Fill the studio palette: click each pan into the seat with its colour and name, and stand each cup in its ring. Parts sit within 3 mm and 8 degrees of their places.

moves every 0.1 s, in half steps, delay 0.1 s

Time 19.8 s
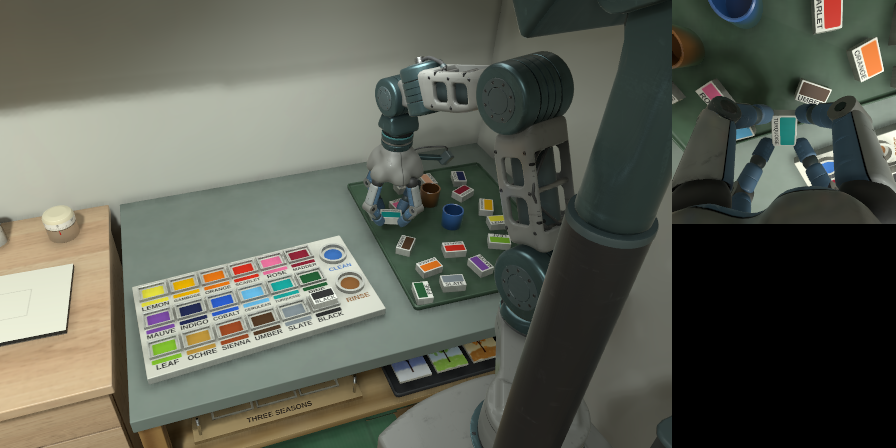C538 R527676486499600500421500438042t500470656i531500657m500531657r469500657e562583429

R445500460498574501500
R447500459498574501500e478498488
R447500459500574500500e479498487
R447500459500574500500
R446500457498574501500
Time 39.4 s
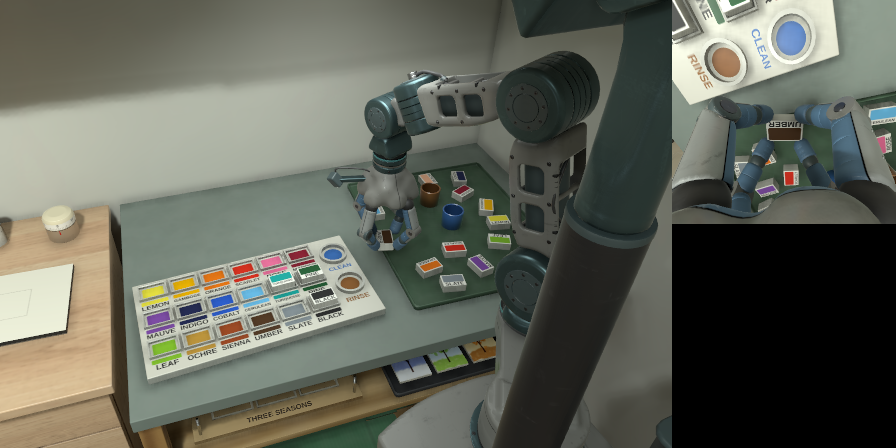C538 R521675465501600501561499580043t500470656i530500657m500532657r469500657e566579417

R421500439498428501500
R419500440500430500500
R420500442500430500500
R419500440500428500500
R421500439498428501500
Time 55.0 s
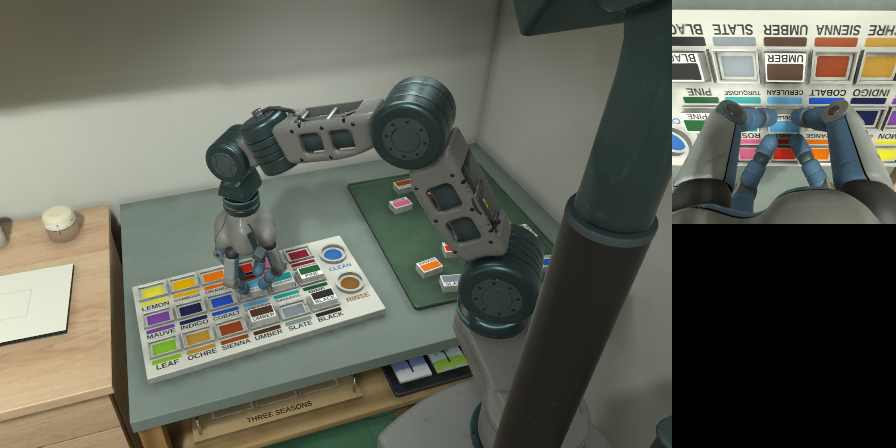C538 R461679440500600501408500539028t500476657i524500656m500523657r476500656e525588418

R500534500t500502502i499500502r501500502
R500540500t500501499i498500499m500498499r502500499
Rt500506498i491500496m500490496r510500496
R501524502t500510495i484500492m500483492r516500492
R501504502
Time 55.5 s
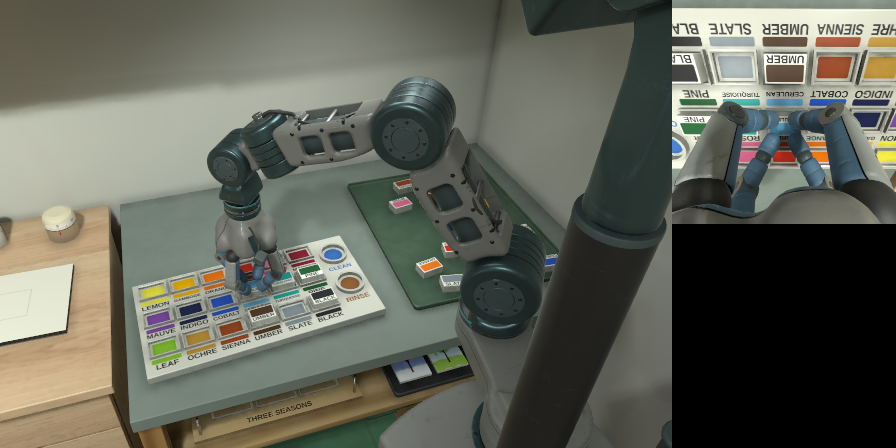C538 R461680440500600501408499539020t500479656i519500655m500519656r481500656e524588418

R495488504
R498474501t500502499i494500497m500493496
R499474498t500496501i502500500m500500499r499500499
R500482500t500485504i515500504m500515503r485500504
R500492500t500478504i524500505m500524504r475500505
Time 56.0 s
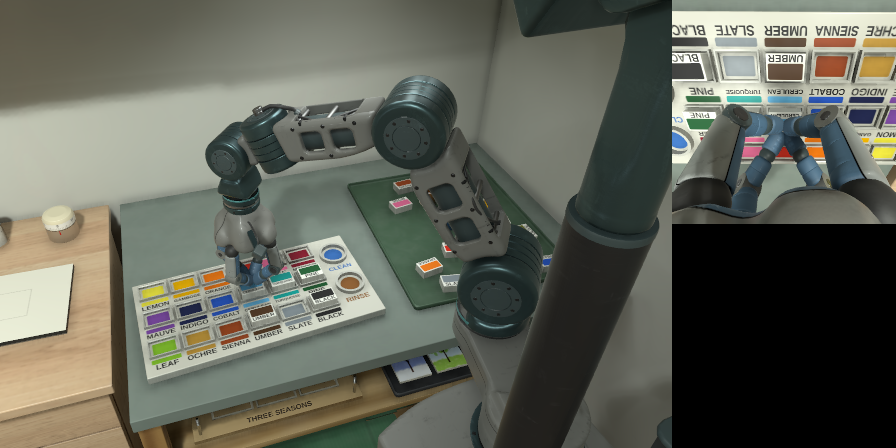C538 R461677440500600501408500539006t500486653i511500652m500511653r489500652e526588417

Ri523500505m500523505r477500505
Rm500515502
R500500500t500496501m500507501
R500496500
R500480500i501500500r499500500
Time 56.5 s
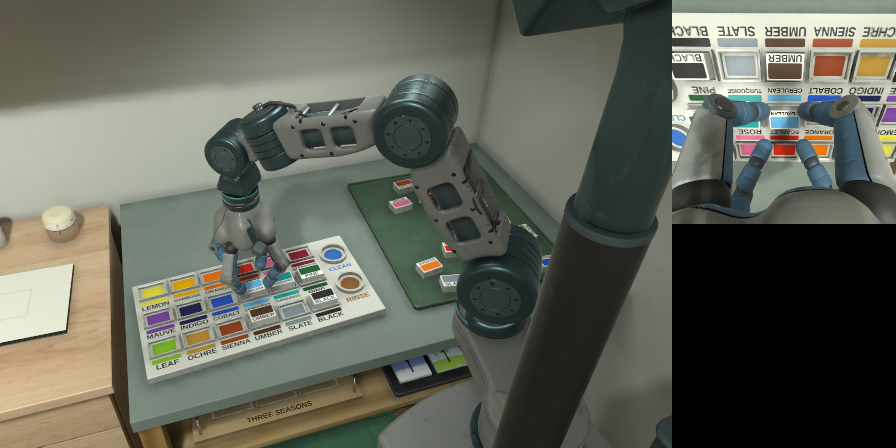C538 R461676440500600501408500539052t500464657i536500658m500536657r465500658e526587417

R503464501500502500500
R517460504500510500500
R535464507500520500500
R566474514500536500500
R595484520498552501500
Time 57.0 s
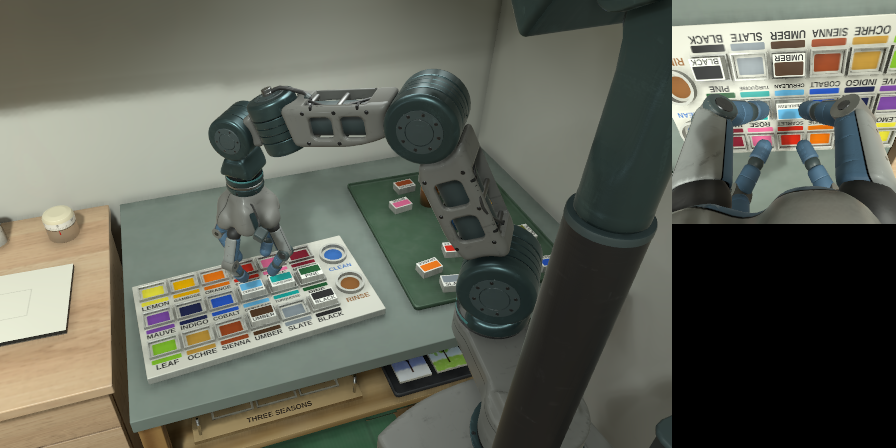C538 R465668441500600501411499546054t500463658i537500658m500536657r464500658e531585416

R616494526498558501500
R628502528500560500500
R631510529499560498500
R631514529497560499500e592492488
R631518529497560499500e587494486
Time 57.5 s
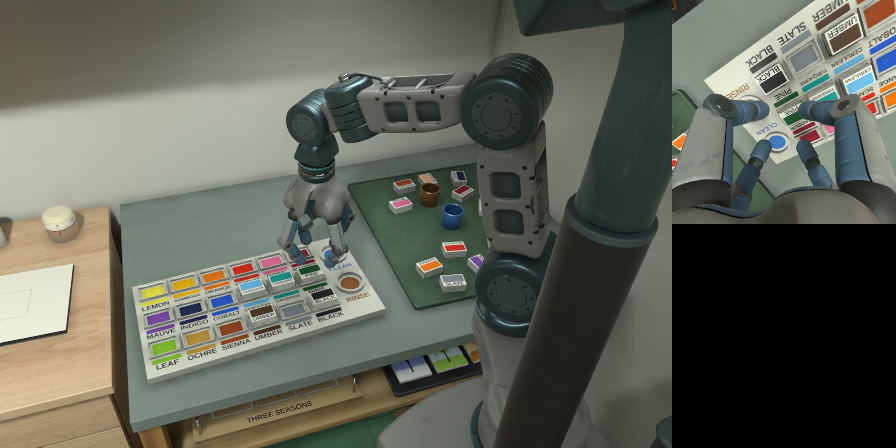C538 R495667448499600501446499584054t500463658i537500658m500536657r464500658e555578414

R632520528499560498500e580494480
R628522528499560498500
R626524528499558498500
R614524525500558500500
R595522520500556500500
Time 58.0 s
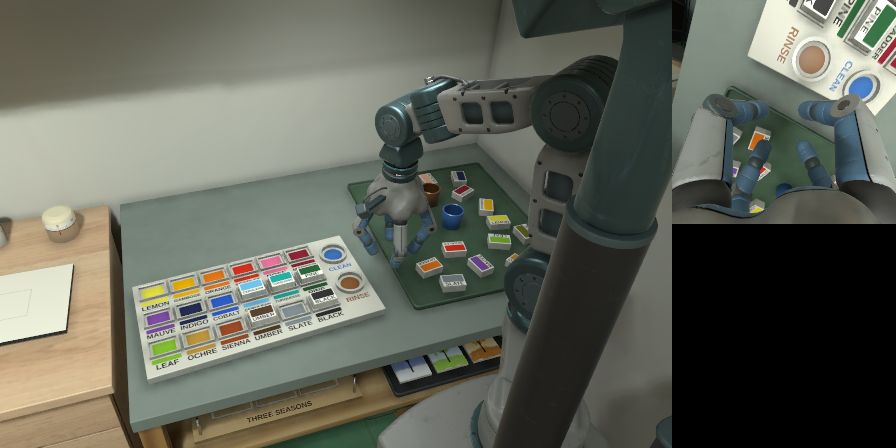C538 R530673456500600500498500600054t500463658i537500658m500536657r464500658e576577409

R564518513499544498500
R538514508499528498500
R517508504502514499500
R505502502502504499500
R500500500
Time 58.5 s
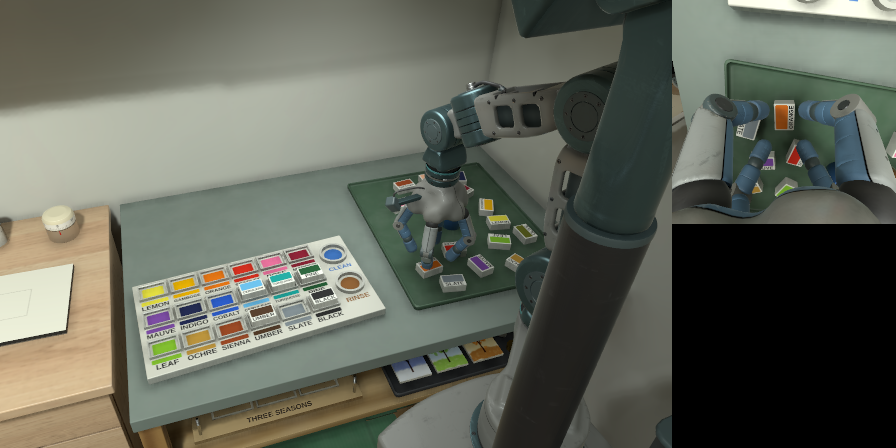C538 R545677459499600500533500595054t500463658i537500658m500536657r464500658e581577407

hold
hold
hold
R497500499
hold
hold
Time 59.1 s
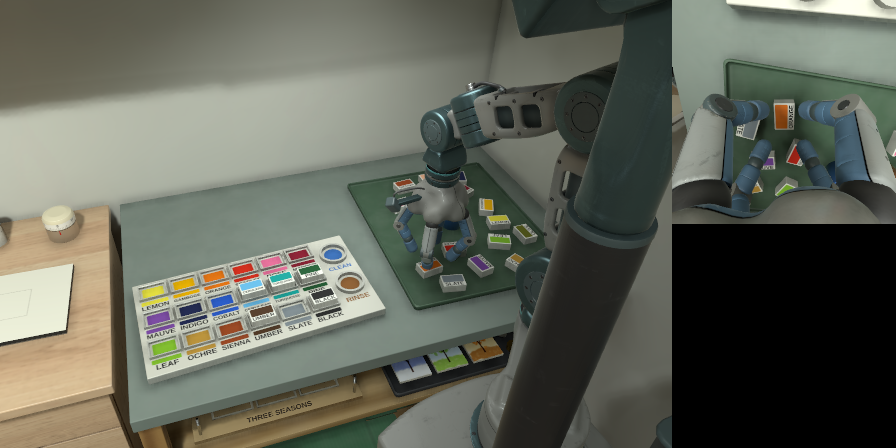C538 R545677459500600500533500595054t500463658i537500658m500536657r464500658e581577407

hold
R502516499
R503532501
R501536502
R500530500500498500500
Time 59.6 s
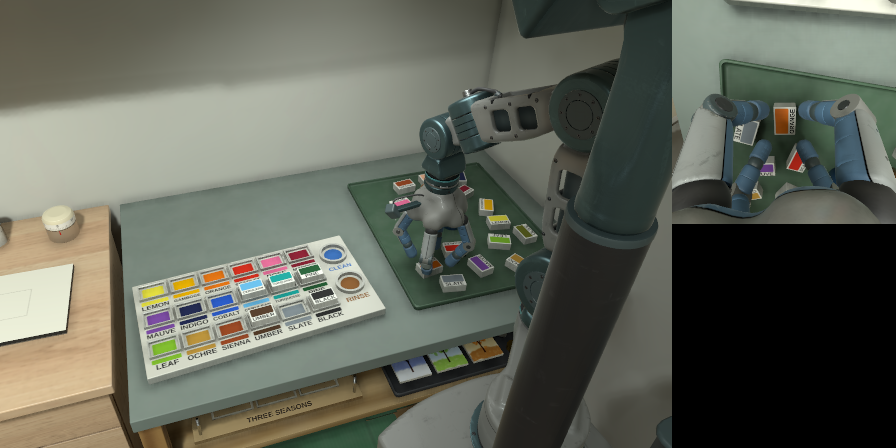C538 R545682459500600500533500595054t500463658i537500658m500536657r464500658e580577408

R500524500
R500516500
R500508500
R500504500t500505500i494500500m500495500r506500500
hold
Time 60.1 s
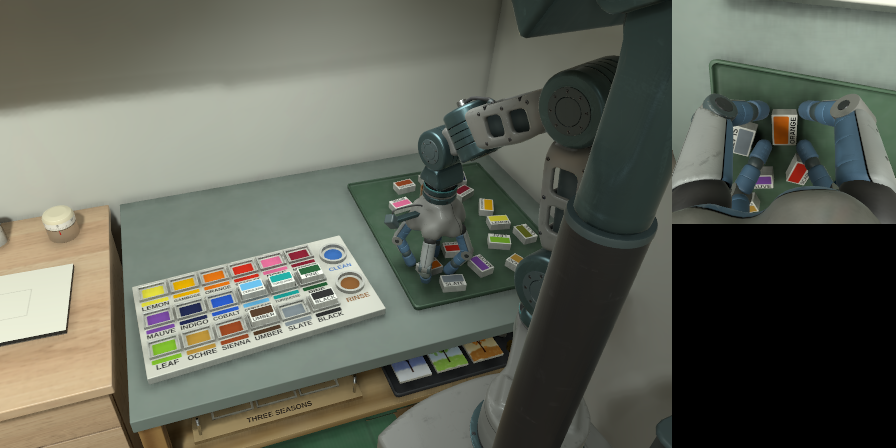C538 R545686459500600500532500595054t500463658i537500658m500536657r464500658e578578411

Rt500506500m500495500r506500500
Rt500501500i499500500m500499500r501500500
Rt500505498i492500497m500493497r508500497
R500500500t500509496i485500494m500485494r515500494
R500496500t500513494i480500491m500481492r520500491
R500478500t500511495i481500492r519500492
R497460499
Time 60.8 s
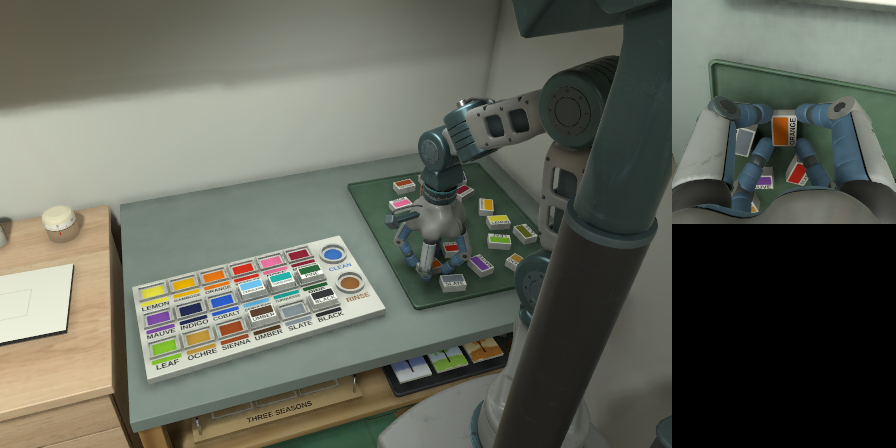C538 R545686459500600500532500595043t500469657i531500657m500532657r469500657e578578411

R488456498500490500500
R476462499500474500500
R452472498499452498500t500510497
R429482495499434498500
R412492495498426501500
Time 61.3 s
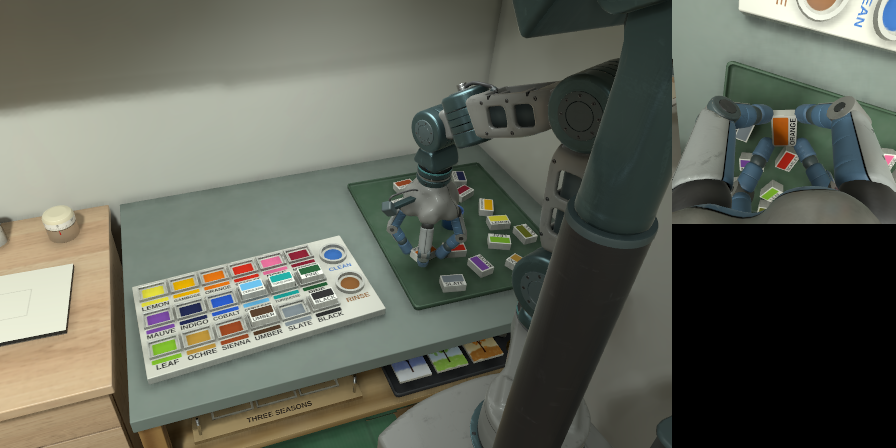C538 R540676459500600500513500599043t500469656i531500657m500531657r470500657e579577408

R406498493498424501500
R404500494500422500500
R402500493500422500500
R402500493501424502500
R403500494501424502500
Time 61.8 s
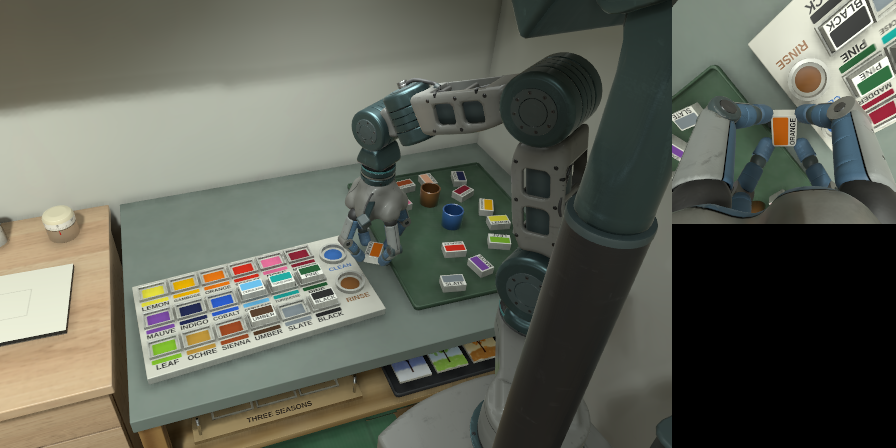C538 R515675457501600499445501584043t500469657i531500657m500531657r470500657e564579415

R404500494501424502500
R404500492500424500500
R404500492500424500500
R403500494501424502500e434528518
R404500494501422502500
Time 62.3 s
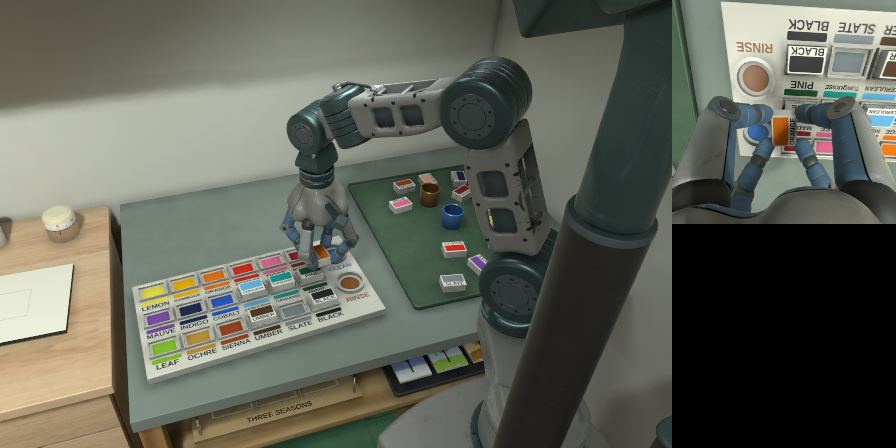C538 R489675455501600500404501528043t500469657i531500657m500531657r470500657e546583420

R406500493501422502500
R402500493501424502500
R403502494501424502500
R404500494501424502500
R406500493500424500500
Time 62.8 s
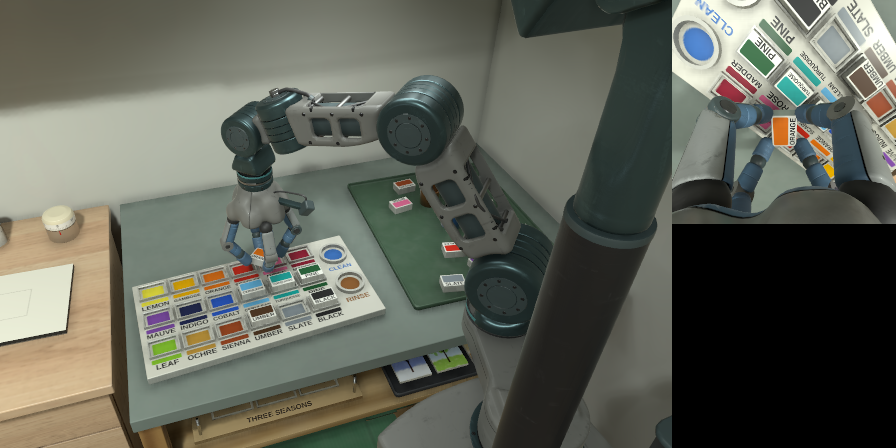C538 R463675453500600500409500458043t500469657i531500657m500531657r470500657e526591423

R415502494500424500500
R430504494501426502500
R454504497501444502500
R471504499501464502500
R487502499501482502500
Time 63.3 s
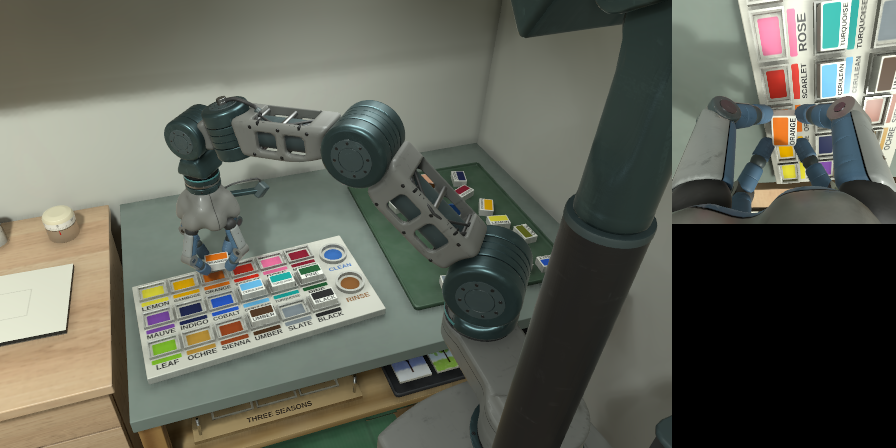C538 R443676451501600499454500411043t500469657i531500657m500531657r470500657e509600424

R496500500
hold
hold
R502514499501502502500
R502526499
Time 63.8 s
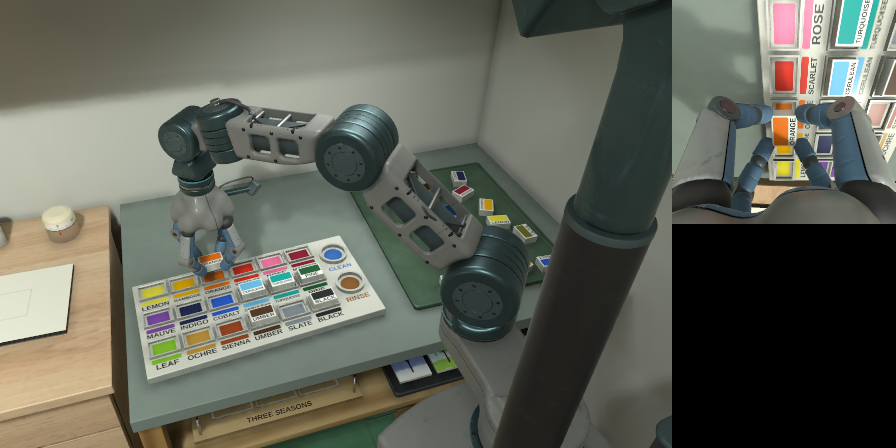C538 R441677451500600500461500408043t500469657i531500657m500531657r470500657e507601424

R501528502
R501522502
R500516500
R500510500t500508497i486501495m500487495r514501495
Rt500503499i495500498m500496498r505500498
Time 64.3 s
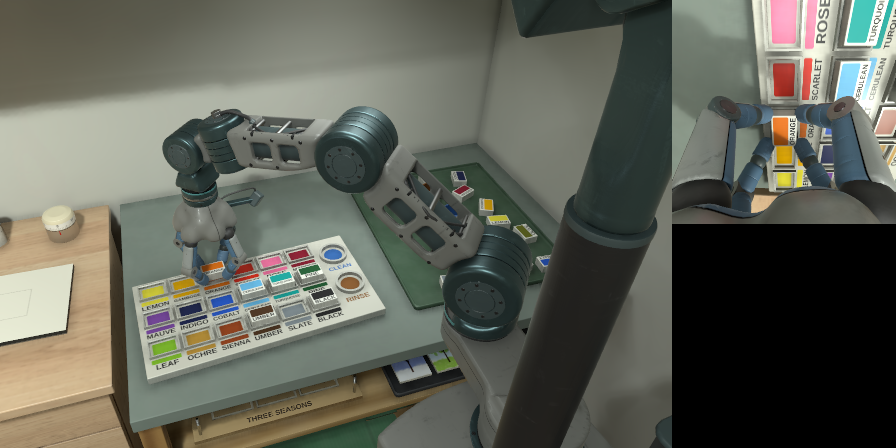C538 R442683451499600500460500408043t500469657i531500657m500531657r470500657e507602424

Rt500499500i501500500m500501500r499500500
Rt500497500i503500500m500503500r496500500
R500502500t500496500i504500500m500504500r496500500
Rm500503500
hold
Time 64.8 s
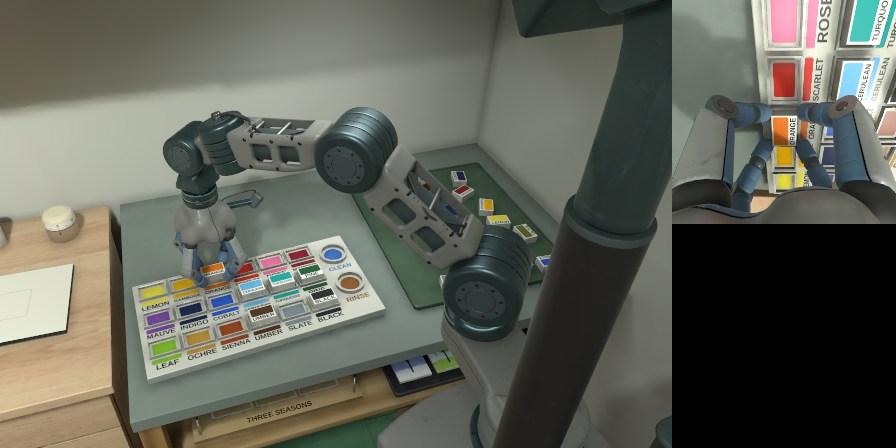C538 R441683451499600500460500408051t500466657i535500657m500535657r466500657e507602424

Rt500499500r498500500
R500496500t500498500i501500500r498500500
R500484500i501500500m500501500
R500472500t500505500i495500500m500496500r505500500
R500476500t500511500i488500500m500489500r511500500
R502488499r511500500
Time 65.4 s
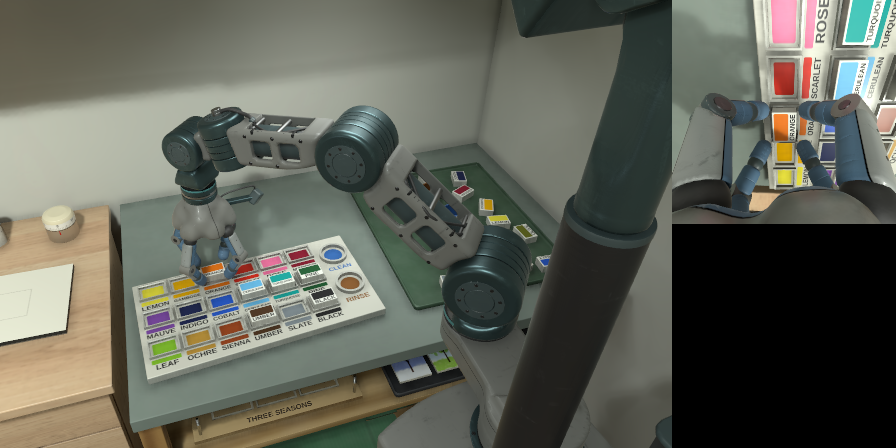C538 R441680451499600500460500408053t500464657i536500657m500536657r464500657e507602424

R500496500t500511500i488500500m500489500r511500500
Rt500504500i495500500m500494500r504500500
R500508500t500504500i495500500r504500500
R500518500t500503500m500496500r504500500
R500528500t500502499i495500498m500497498r505500498
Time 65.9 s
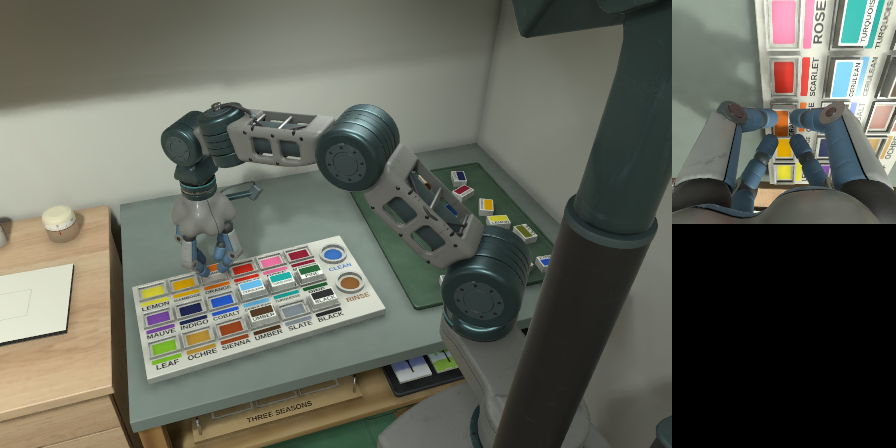C538 R441679451499600500460500408027t500477657i522500657m500523657r476500657e508601424

R500538500t500506497i489500495m500490495r511500495
R500542500t500510495i482500492m500484492r517500492
Rt500510496i483500493r516500493
R498518494t500506499i490500496
R496496491t500503500i494500497r505500497
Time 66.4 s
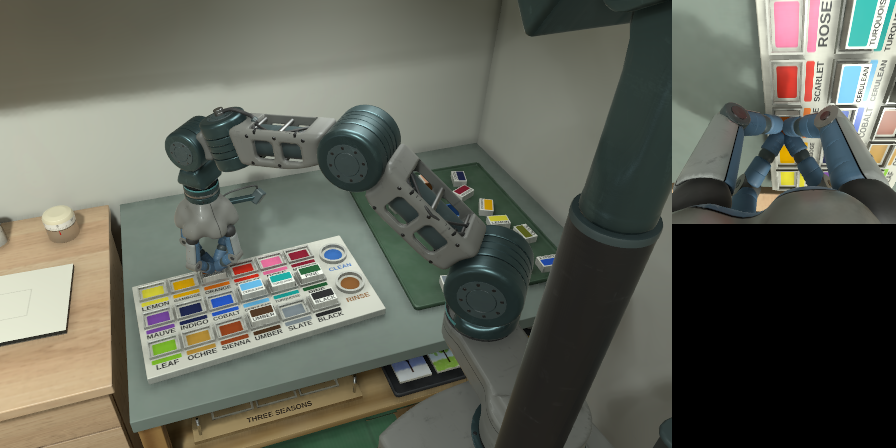C538 R442681452499600501459500409007t500486652i509500652m500512652r490500652e508602424

R496484491
R498474496i494500497m500494497
R503476501t500496501i502500500m500501500r498500500
R501484502t500485504i516500504m500514504r484500504
R501492502t500478504i525500505m500523505r475500505
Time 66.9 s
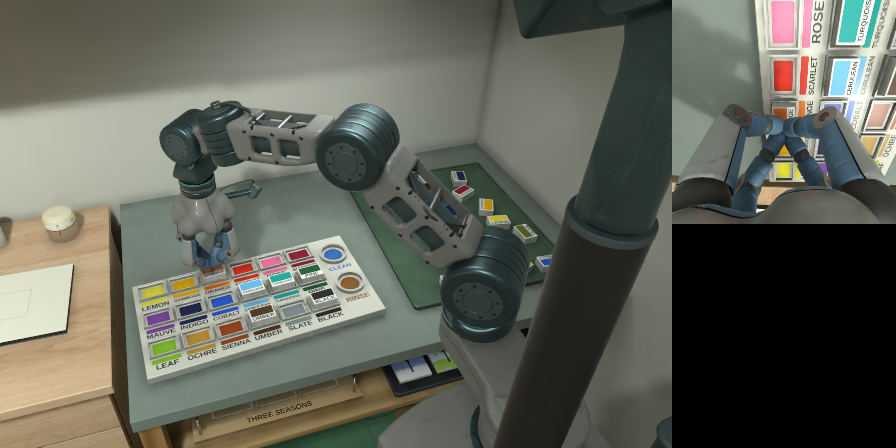C538 R441677451499600500460500408007t500486653i510500652m500512652r489500652e508601423

R501496502t500481503i524500504m500522504r477500505
Ri515500502
hold
R500498500
R499482498
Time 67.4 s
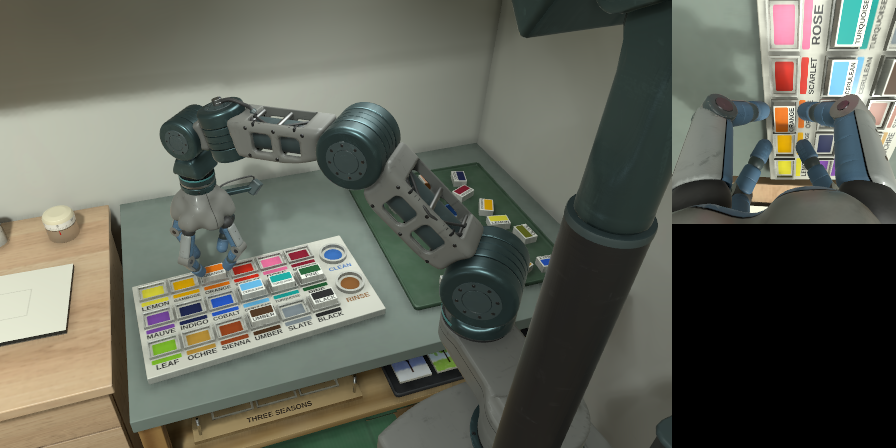C538 R441676451499600500460500408053t500464657i536500657m500536657r464500657e508600424

R502464499500502500500
R517458499500508500500e517488499
R534464499500518500500e534482499
R568474498500534500500
R596482497500548500500
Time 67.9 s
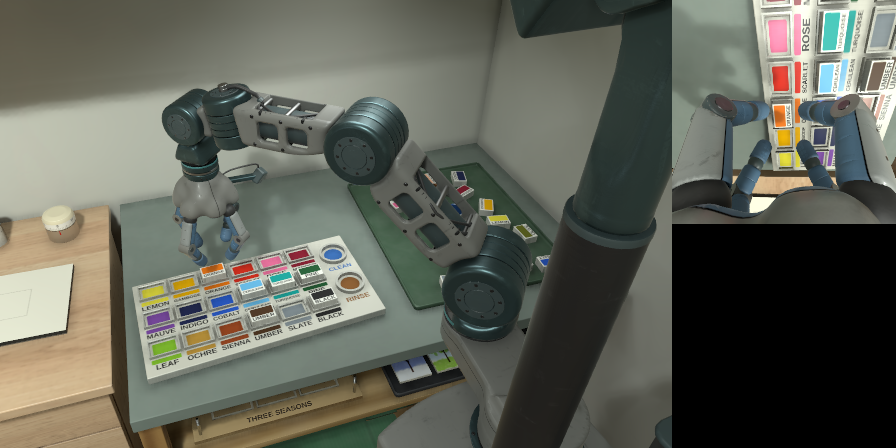C538 R445668451499600500454500411054t500463657i536500657m500536657r464500658e512597423

R620490496499556498500
R630496496499556498500
R632500496497556499500
R634500495497556499500
R634502495497556499500
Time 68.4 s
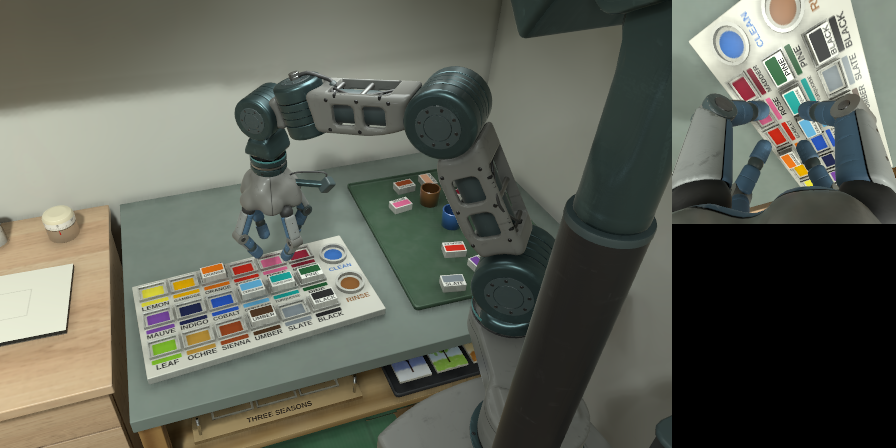C538 R476666450499600501418500443054t500463657i536500657m500536657r464500658e540585419

R634504495499556498500
R632508496499556498500
R632512496499556498500
R632516496497556499500
R633520497497556499500
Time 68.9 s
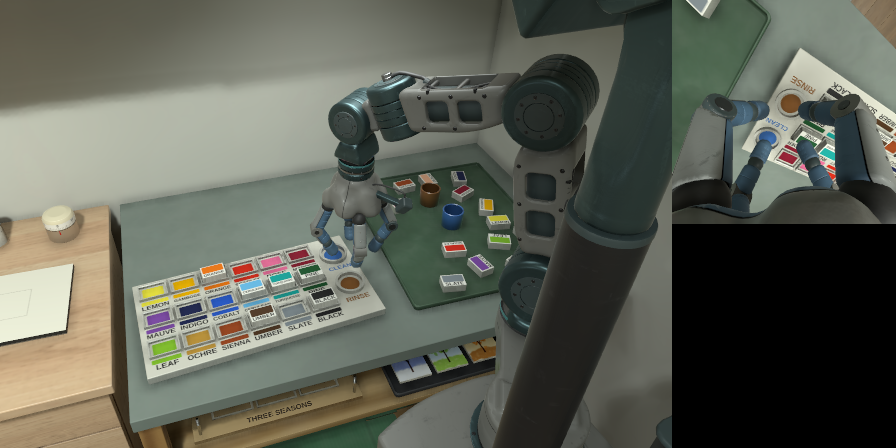C538 R511668449499600501400499492054t500463657i536500657m500536657r464500658e568578411

R633522497499556498500
R630522496499556498500
R615522496499556498500
R594522496499554498500
R564518498499540498500
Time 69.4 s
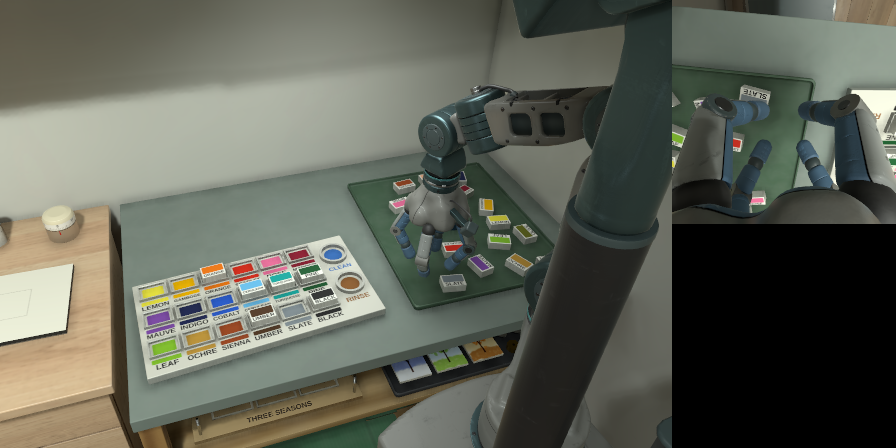C538 R545674449499600500410499543054t500463657i536500657m500536657r464500658e589577400

R540514499499526498500
R517508499
R504502500500504500500
hold
hold
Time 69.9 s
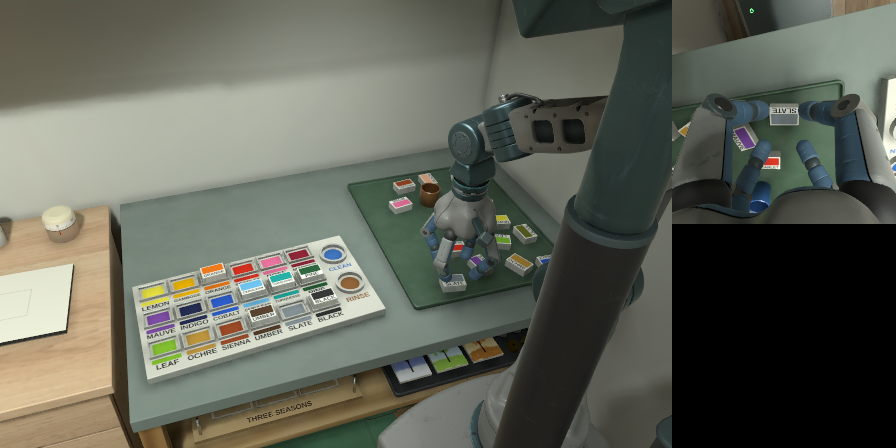C538 R555677448500600500421500562054t500463657i536500657m500536657r464500658e592577397

R498516501
R498532501
R500536500
R501530502e495500519
R500522500e498500516
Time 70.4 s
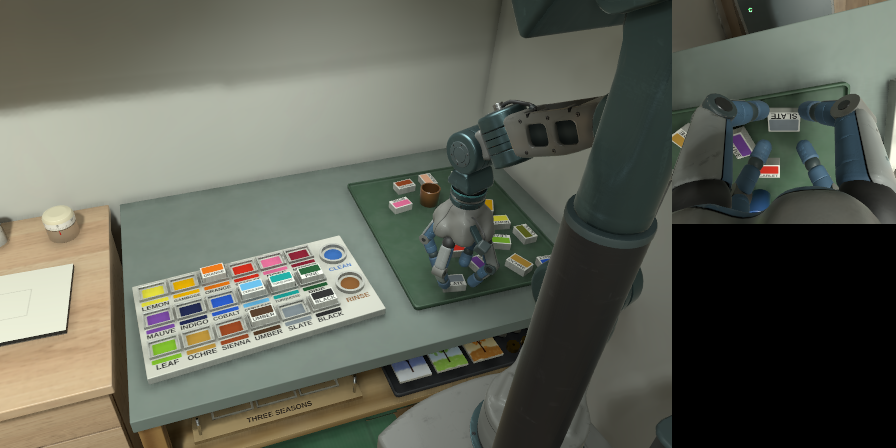C538 R555682449500600500421500562054t500463657i536500657m500537657r464500658e590577399

R500516500e500500511
R500510500
Rt500505500i495500500m500496500r505500500
hold
Rm500496500r505500500
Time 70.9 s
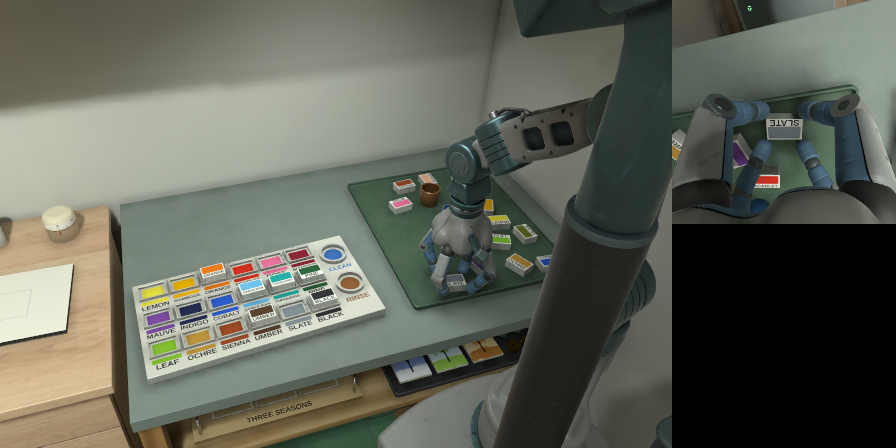C538 R555686449500600500421500562053t500464657i536500657m500536657r464500658e589577402

Ri495500500m500496500r502500500
Rt500503499i495500498m500496499r505500498
Rt500507497i489500495m500489496r512500495
Rt500512495i482500492m500483493r519500492
Rm500482493
R500496500r518500493
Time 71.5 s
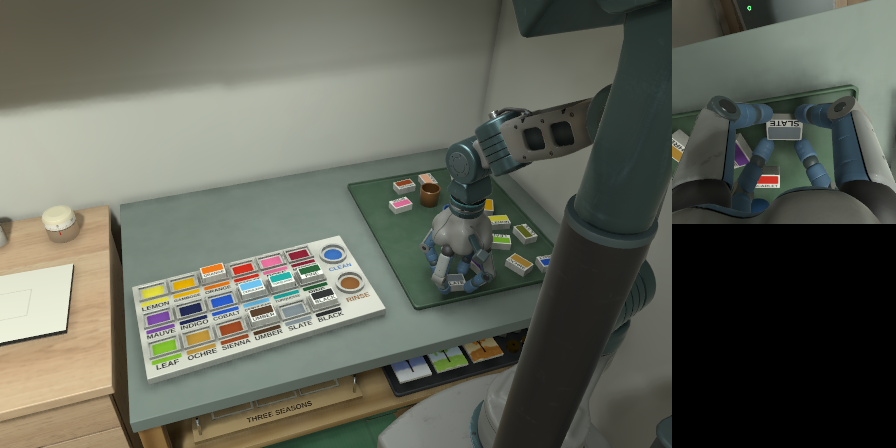C538 R555686449500600500421500562044t500469656i531500657m500532657r469500657e590577402

R500480500
R497462499
R486456497502498499500
R469460493502496499500
R440472486500492500500
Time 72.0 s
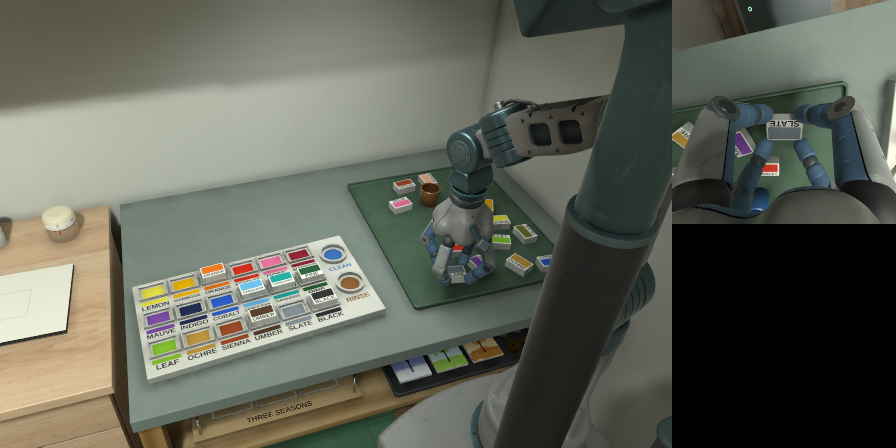C538 R554679448500600501421500561043t500469656i530500656m500531657r469500657e592577399

R414482479498490501500
R396494473497490499500
R387498473500490500500
R385500472500490500500
R384500470500488500500
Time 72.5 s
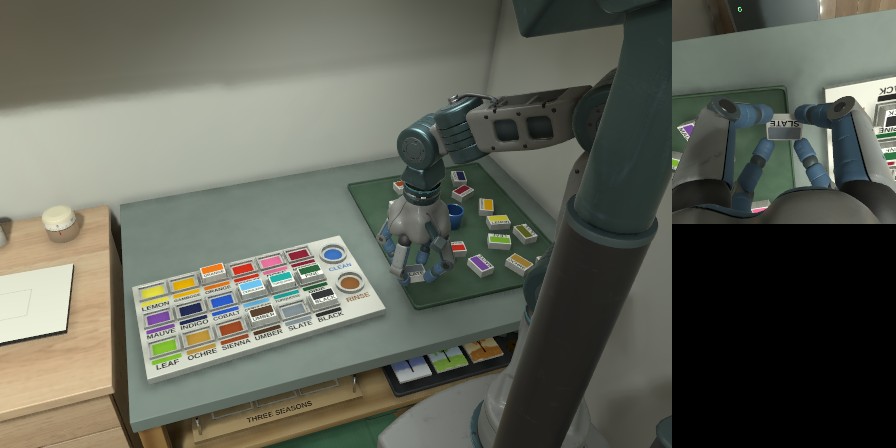C538 R532675442501600500416500555043t500469656i530500656m500531657r469500657e583577404

R384502470500488500500
R385500472501490502500
R386500471499490503500
R389500472499490503500
R401502474501488502500
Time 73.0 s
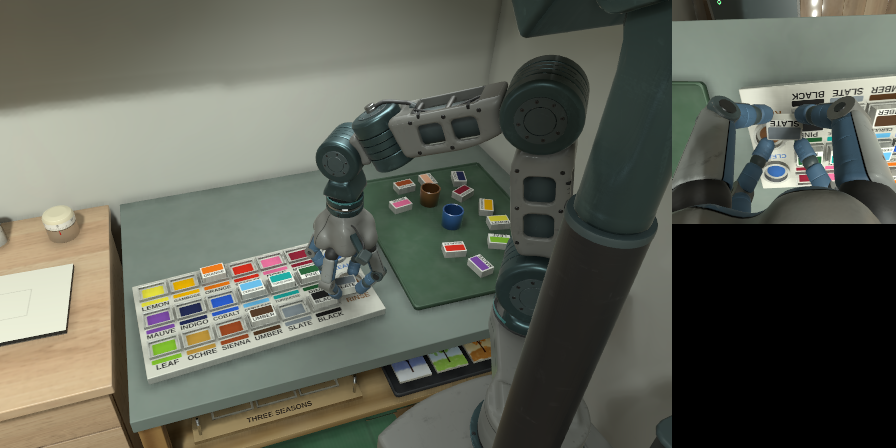C538 R501675434501600500411501546043t500469656i530500656m500531657r469500657e561578410

R418504480501490502500e437518509
R443504487501492502500
R468504491
R485502495
R496502500500498500500
